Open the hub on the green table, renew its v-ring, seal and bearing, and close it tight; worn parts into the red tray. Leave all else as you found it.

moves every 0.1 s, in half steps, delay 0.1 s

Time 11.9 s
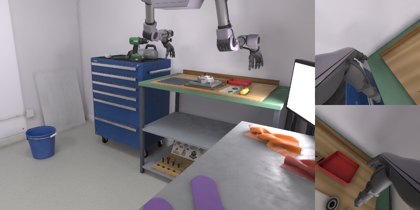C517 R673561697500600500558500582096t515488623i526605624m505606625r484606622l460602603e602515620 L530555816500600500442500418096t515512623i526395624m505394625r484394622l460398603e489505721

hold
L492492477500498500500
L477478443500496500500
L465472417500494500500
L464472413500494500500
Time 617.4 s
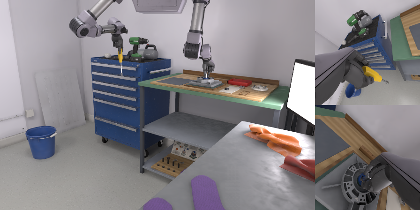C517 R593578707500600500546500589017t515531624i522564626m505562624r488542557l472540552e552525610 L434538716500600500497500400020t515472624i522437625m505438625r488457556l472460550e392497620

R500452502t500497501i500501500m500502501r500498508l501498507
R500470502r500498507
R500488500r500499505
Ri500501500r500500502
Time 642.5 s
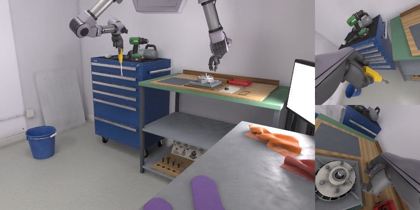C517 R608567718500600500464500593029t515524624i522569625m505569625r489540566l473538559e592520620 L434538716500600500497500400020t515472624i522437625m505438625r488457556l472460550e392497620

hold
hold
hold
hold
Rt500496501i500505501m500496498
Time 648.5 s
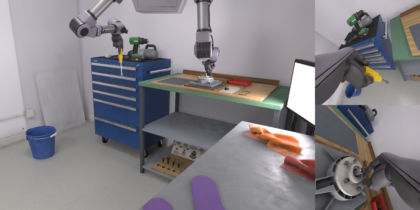C517 R600574708530592526473482594001t515535624i521559626m505544574r489540566l473538560e566523598 L434538716500600500497500400020t515472624i522437625m505438625r488457556l472460550e392497620

Rt501503499i500497499m500500499r500500499l500500499
Rt501506497i499493497m500500497r500500497l500500497
hold
Rt501507498i500493498m500500497r500500497l500500497
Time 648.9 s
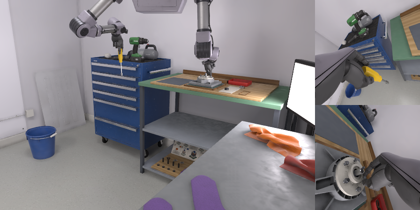C517 R600574708530592527473482594000t515537624i521557625m505544572r489540564l473538558e566523598 L434538716500600500497500400020t515472624i522437625m505438625r488457556l472460550e392497620

Rm500500497r500500497l500500498
Rm500500497r500500497l500500498
Rm500500497r500500497l500500498
hold
Rm500500497r500501498l500501498
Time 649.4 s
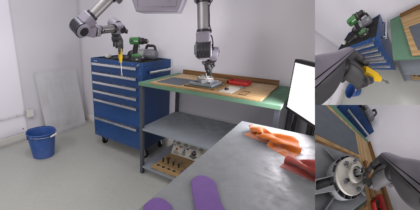C517 R600574708530592527473482594000t515538624i521557625m505544568r489540560l473538554e566523598 L434538716500600500497500400020t515472624i522437625m505438625r488457556l472460550e392497620

hold
R502500502498500502500
R502500502496500508500m500501499r500501499l500501499
R504498504491500514500
R504498504489500515500
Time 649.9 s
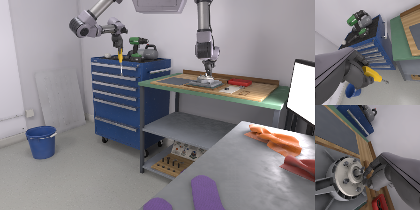C517 R600574708526593524473483595000t515538624i521557626m505544565r488541558l473539552e567523599 L434538716500600500497500400020t515472624i522437625m505438625r488457556l472460550e392497620

R504498504489500515500
R504498504489500515500
R506498504489500515500
R506498504491500516500
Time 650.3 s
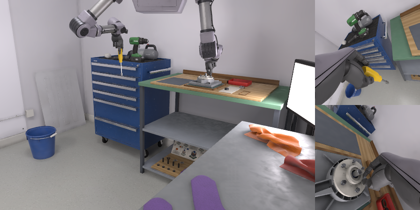C517 R600574709516597517475488596000t515538624i521557625m505545565r488542557l472539552e573523602 L434538716500600500497500400020t515472624i522437625m505438625r488457556l472460550e392497620

R506498504489500515500
R506500502489500515500
R506500504489498515500
R508500504489500517500
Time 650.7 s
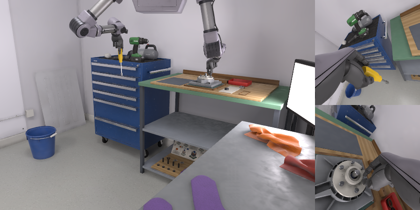C517 R601573709504599509476492597000t515538624i521557625m505545565r488542557l472539552e580523605 L434538716500600500497500400020t515472624i522437625m505438625r488457556l472460550e392497620

R508500506489500517500
R508502504489500517500
R508502504491500514500
R506502502494500508500
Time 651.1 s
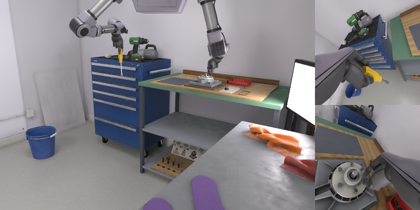C517 R602573710492600501477497597000t515537624i521557625m505545565r488542557l472539552e587521609 L434538716500600500497500400020t515472624i522437625m505438625r488457556l472460550e392497620

hold
hold
R500504498
hold
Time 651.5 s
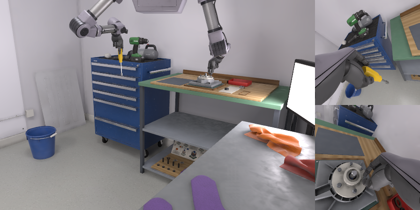C517 R602573710490599499477498597000t515537624i521557625m505545565r488542557l472539552e589521611 L434538716500600500497500400020t515472624i522437625m505438625r488457556l472460550e392497620

hold
R504504502493500510500
R508504504487500519500
R514504509485500523500
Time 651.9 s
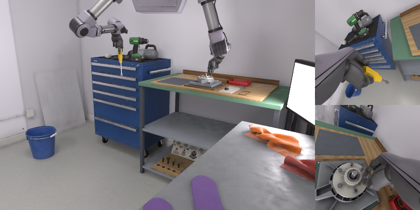C517 R602573710485599496477500597000t515537624i521557625m505545565r488542557l472539552e590521612 L434538716500600500497500400020t515472624i522437625m505438625r488457556l472460550e392497620

R514504507482500527500
R512506507480500527500
R512506505483500525500
R506504502493500510500
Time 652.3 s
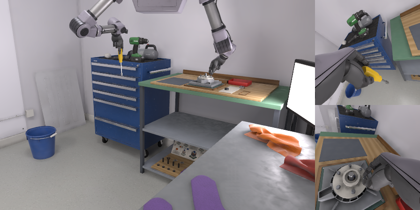C517 R604573712467593484476508597000t514537624i521557626m505545565r488542557l472539552e597518620 L434538716500600500497500400020t515472624i522437625m505438625r488457556l472460550e392497620

R500502498504500492500
R494502496511500485500
R496498498513500483500
R496498498513500481500
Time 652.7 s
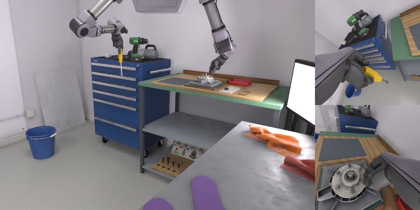C517 R604574711471595487476506597000t515538624i521556625m505545565r488542557l472539552e598518620 L434538716500600500497500400020t515472624i522437625m505438625r488457556l472460550e392497620

R496498498513500479500
R496500498513500479500
R496498498513500481500
R498498498511500485500
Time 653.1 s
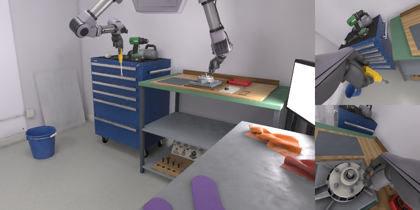C517 R604573711485599496477500597000t515538624i521556625m505545565r488542557l472539552e593520615 L434538716500600500497500400020t515472624i522437625m505438625r488457556l472460550e392497620

R498500498509500488500i500493498r500501500
R498500500504500492500
hold
hold
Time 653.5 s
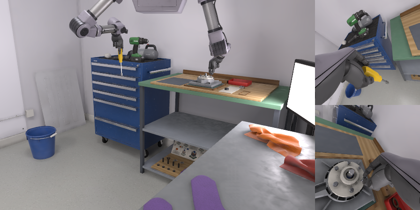C517 R604573711493600501476497597000t515538624i521556625m505545565r488543557l472539552e589521611 L434538716500600500497500400020t515472624i522437625m505438625r488457556l472460550e392497620

hold
hold
R500502500
R502504502
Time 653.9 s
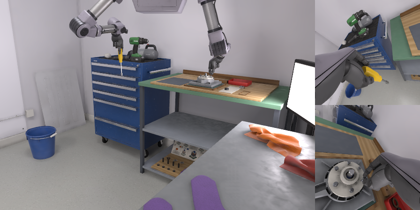C517 R604573711493600501476497597000t515538624i521556625m505545565r488543557l472539552e589521611 L434538716500600500497500400020t515472624i522437625m505438625r488457556l472460550e392497620

R502504502
R502504500
R500506500
R500506500
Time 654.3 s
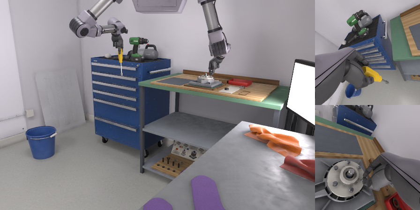C517 R604574711493600501477497597000t515538624i521555625m505545565r488543557l472539552e589521612 L434538716500600500497500400020t515472624i522437625m505438625r488457556l472460550e392497620

hold
hold
hold
R498502498
R498500498
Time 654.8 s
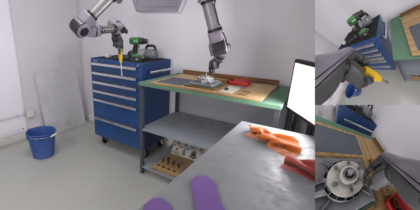C517 R604574712493600501476497597000t515538624i521555625m505545565r488543557l472539552e589521612 L434538716500600500497500400020t515472624i522437625m505438625r488457556l472460550e392497620

R500500500
R502500504
R500500504
R496500502
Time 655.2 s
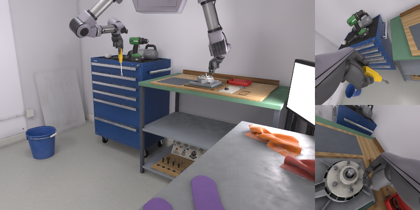C517 R604574712493600501477497597000t514538624i521555625m505545565r488543557l472539552e589521612 L434538716500600500497500400020t515472624i522437625m505438625r488457556l472460550e392497620

R496500498
R496500498
R498500496
R500500496
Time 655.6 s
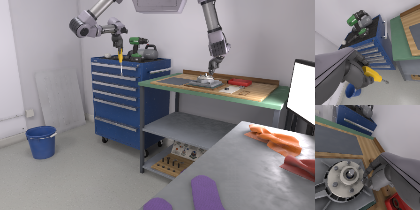C517 R603574712493600501476497597000t514538624i521555625m505545565r488543557l472539552e588521612 L434538716500600500497500400020t515472624i522437625m505438625r488457556l472460550e392497620

R504500498
R504500500
R504500502
R504500502
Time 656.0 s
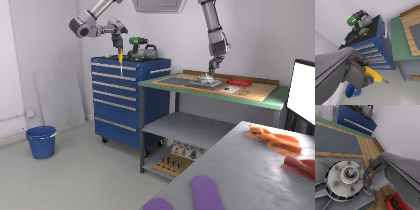C517 R604574711493600501477497597000t514538624i521555625m505545565r488543557l472539552e589521611 L434538716500600500497500400020t515472624i522437625m505438625r488457556l472460550e392497620

R502500504
hold
R498500502
R498502498
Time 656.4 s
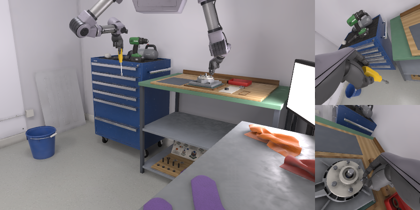C517 R604574712493600501476497597000t514538624i521555625m505545565r488543557l472539552e589521612 L434538716500600500497500400020t515472624i522437625m505438625r488457556l472460550e392497620

hold
R498504498t503505499
hold
R498506500
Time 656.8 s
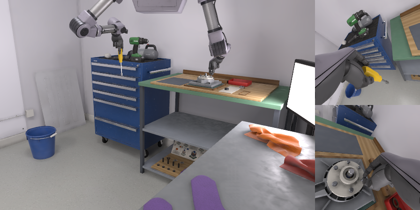C517 R604574712493600501476497597000t515537624i521555625m505545565r488543557l472539552e589521612 L434538716500600500497500400020t515472624i522437625m505438625r488457556l472460550e392497620

hold
hold
hold
R498502498
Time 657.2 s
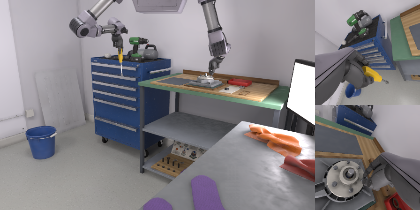C517 R604574712493600501476497597000t515537624i521555625m505545565r488543557l472539552e589521612 L434538716500600500497500400020t515472624i522437625m505438625r488457556l472460550e392497620

R496500496
hold
R498504500t501507498
hold
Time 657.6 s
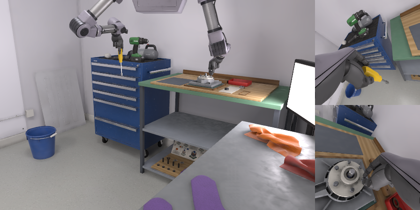C517 R604574711493600501476497597000t516537624i521555625m505545565r488543557l472539552e588521611 L434538716500600500497500400020t515472624i522437625m505438625r488457556l472460550e392497620

R498502498
hold
R500502498
R502502500
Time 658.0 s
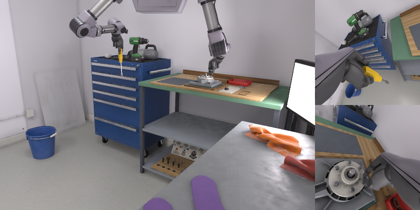C517 R603574711493600501476497597000t515537624i521555625m505545565r488543557l472539552e588521611 L434538716500600500497500400020t515472624i522437625m505438625r488457556l472460550e392497620

R504504500
hold
R502502502
R500502502
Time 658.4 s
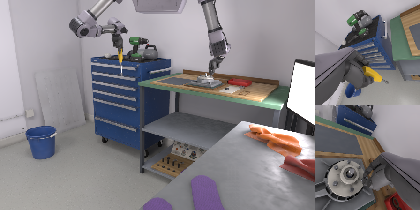C517 R604574711493600501477497597000t515537624i521555625m505545565r488543557l472539552e589521611 L434538716500600500497500400020t515472624i522437625m505438625r488457556l472460550e392497620

R498502504
R496502504
R494502502
R494504498
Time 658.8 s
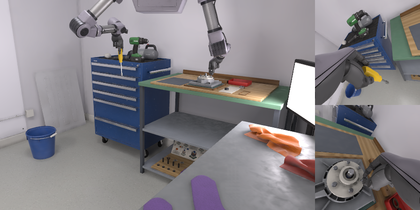C517 R604574712493600501476497597000t515537624i521555625m505545565r488543557l472539552e588521612 L434538716500600500497500400020t515472624i522437625m505438625r488457556l472460550e392497620

R494504496
R496502496
R498502496
R502502496
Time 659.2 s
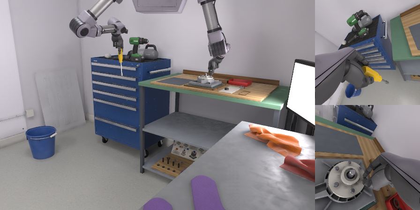C517 R603574711493600501476497597000t515537624i521555625m505545565r488543557l472539552e588521612 L434538716500600500497500400020t515472624i522437625m505438625r488457556l472460550e392497620

R504502496
R504502498
R504502500
R504502502
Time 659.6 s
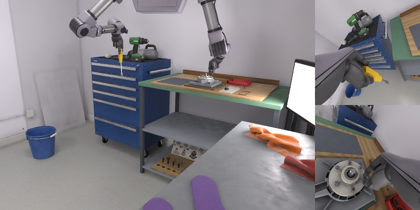C517 R604574711493600501477497597000t515537624i521555625m505545565r488543557l472539552e589521611 L434538716500600500497500400020t515472624i522437625m505438625r488457556l472460550e392497620

R502502504
hold
R498502502
R498502502
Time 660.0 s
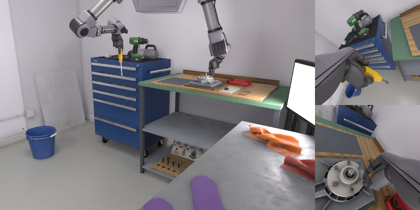C517 R604574711493600501477497597000t515537624i521555625m505545565r488543557l472539552e589521612 L434538716500600500497500400020t515472624i522437625m505438625r488457556l472460550e392497620

R496502502
R496502500
R496504498
R498504498
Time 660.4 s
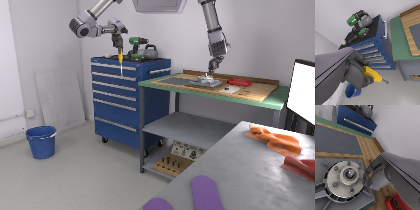C517 R603574712493600501476497597000t515537624i521555625m505545565r488543557l472539552e588521612 L434538716500600500497500400020t515472624i522437625m505438625r488457556l472460550e392497620

R500502498
Rt501506498
R500502498
hold
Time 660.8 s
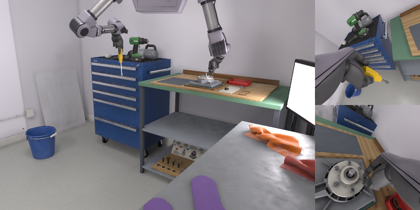C517 R603574711493600501476497597000t515537624i521555625m505545565r488543557l472539552e588521612 L434538716500600500497500400020t515472624i522437625m505438625r488457556l472460550e392497620

R500504500
hold
R500506500
hold
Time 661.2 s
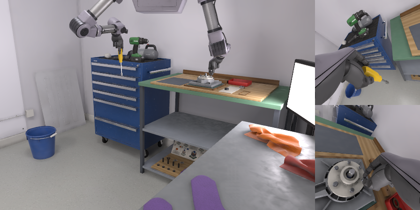C517 R604574711493600501477497597000t514537624i521555625m505545565r488543557l472539552e588521612 L434538716500600500497500400020t515472624i522437625m505438625r488457556l472460550e392497620

hold
R498506498500500500500
hold
hold
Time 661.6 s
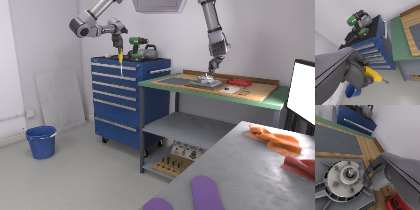C517 R604574711493600502477497597000t514537624i521555625m505545565r488543557l472539552e588521612 L434538716500600500497500400020t515472624i522437625m505438625r488457556l472460550e392497620

R498500498
R498498498
R500498500
hold
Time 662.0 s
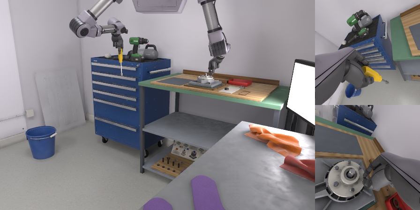C517 R603574711493600501477497597000t514537624i521555625m505545565r488543557l472539552e588521611 L434538716500600500497500400020t515472624i522437625m505438625r488457556l472460550e392497620

R500498500
hold
R498500498
hold
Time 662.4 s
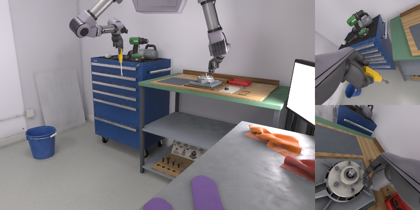C517 R603574711493600501477497597000t514537624i521555625m505545565r488543557l472539552e588521611 L434538716500600500497500400020t515472624i522437625m505438625r488457556l472460550e392497620

hold
hold
R500502502
R500504500
R500504500
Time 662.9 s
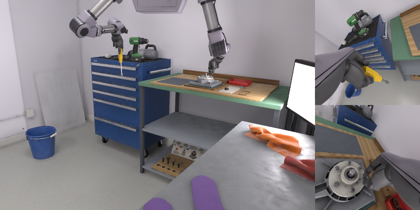C517 R603574711493600501477497597000t514537624i521555625m505545565r488543557l472539552e588521611 L434538716500600500497500400020t515472624i522437625m505438625r488457556l472460550e392497620

R500504500
R500504500
hold
hold
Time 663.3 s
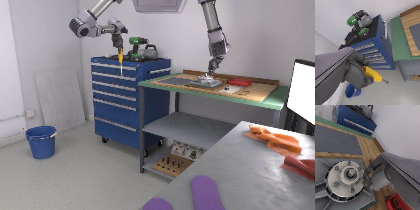C517 R603574711493600502477497597000t514537624i521555625m505545565r488543557l472539552e588521611 L434538716500600500497500400020t515472624i522437625m505438625r488457556l472460550e392497620

R498502498
R498498498
R500498500
hold
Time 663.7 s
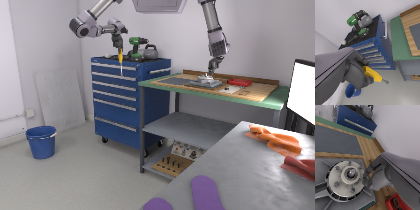C517 R603574711493600501477497597000t514537624i521555625m505545565r488543557l472539552e588521611 L434538716500600500497500400020t515472624i522437625m505438625r488457556l472460550e392497620

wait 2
R500502500
hold
R500504500
hold
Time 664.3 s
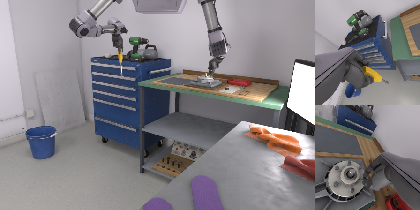C517 R603574711493600501477497597000t514537624i521555625m505545565r488543557l472539552e588521611 L434538716500600500497500400020t515472624i522437625m505438625r488457556l472460550e392497620

R500504500
hold
hold
hold
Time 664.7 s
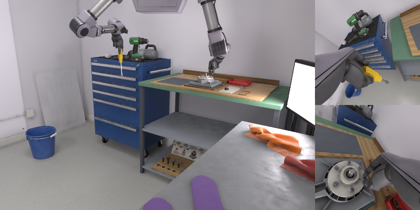C517 R604574711493600502477497597000t514537624i521555625m505545565r488543557l472539552e588521611 L434538716500600500497500400020t515472624i522437625m505438625r488457556l472460550e392497620

R498502498
R498498498
hold
hold
R502500500
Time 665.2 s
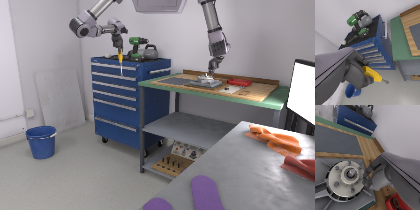C517 R603574711493600501477497597000t514537624i521555625m505545565r488543557l472539552e588521611 L434538716500600500497500400020t515472624i522437625m505438625r488457556l472460550e392497620

hold
Rt503506498
R500502500
R500504500
R500504500
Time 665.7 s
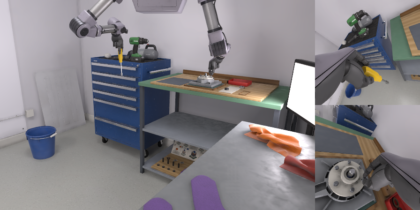C517 R604574711493600501477497597000t515537624i521555625m505545565r488543557l472539552e589521611 L434538716500600500497500400020t515472624i522437625m505438625r488457556l472460550e392497620

R498504500
hold
hold
hold
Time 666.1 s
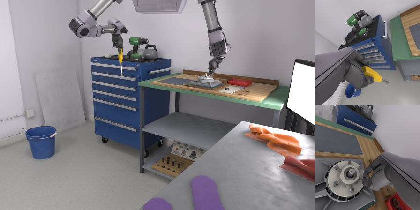C517 R604574711493600502477497597000t515537624i521555625m505545565r488543557l472539552e588521611 L434538716500600500497500400020t515472624i522437625m505438625r488457556l472460550e392497620

R500502498
R500498498
R498498500
hold
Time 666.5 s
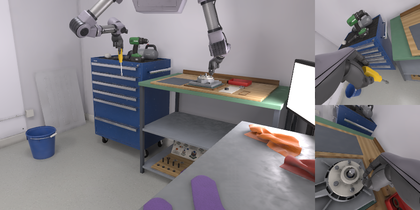C517 R604574711493600501476497597000t515537624i521555625m505545565r488543557l472539552e589521611 L434538716500600500497500400020t515472624i522437625m505438625r488457556l472460550e392497620

R498500502
hold
Rt501506499i500494497
R500502500
R500504500
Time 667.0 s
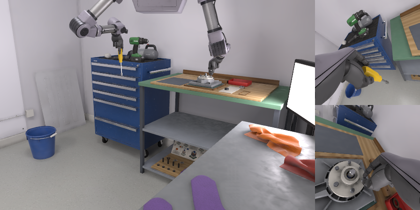C517 R603574711493600501477497597000t515537624i521555625m505545565r488543557l472539552e588521611 L434538716500600500497500400020t515472624i522437625m505438625r488457556l472460550e392497620

R500504500
R498504500
R498504500
hold
